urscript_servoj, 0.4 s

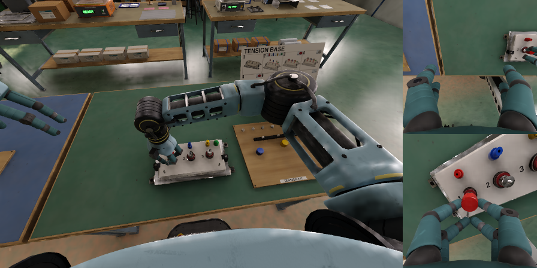R joints 88 3 -98 93 -92 82 26, 372 82 95, 0 0 -100, -43 -90 0, 21, tips 18 -19 131, 19 19 131, -19 8 128, -19 -8 128. L joints 107 80 -78 113 -75 115 -53, 378 363 310, 0 0 -100, 0 -100 0, 112, tips 19 66 131, 19 -66 131, -19 -66 131, -19 66 131. Torso joints 689. Base. Camera 124 -6 571, 57 -8 -81, -13 -99 0
servoj([1.5429, 0.0545, -1.7030, 1.6285, -1.6035, 1.4325, 0.4495]) # right
rq_move(206) # right
set_thumb([0.018, -0.019, 0.131]) # right
set_index([0.019, 0.019, 0.131]) # right
set_middle([-0.019, 0.008, 0.128]) # right
set_ring([-0.019, -0.008, 0.128]) # right
servoj([1.8751, 1.3908, -1.3691, 1.9671, -1.3104, 2.0077, -0.9309]) # left
rq_move(0) # left
set_thumb([0.019, 0.066, 0.131]) # left
set_index([0.019, -0.066, 0.131]) # left
set_middle([-0.019, -0.066, 0.131]) # left
set_ring([-0.019, 0.066, 0.131]) # left
set_torso([0.689])
set_base([0.000, 0.000, 0.0000])

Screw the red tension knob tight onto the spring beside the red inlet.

servoj([1.5303, 0.0130, -1.6924, 1.5341, -1.6087, 1.4455, 1.4061]) # right
rq_move(240) # right
set_thumb([0.019, -0.012, 0.129]) # right
set_index([0.018, 0.009, 0.128]) # right
set_middle([-0.019, 0.010, 0.128]) # right
set_ring([-0.019, -0.009, 0.128]) # right
servoj([1.8756, 1.3884, -1.3690, 1.9675, -1.3096, 2.0080, -0.9281]) # left
set_base([0.000, 0.000, -0.0001])
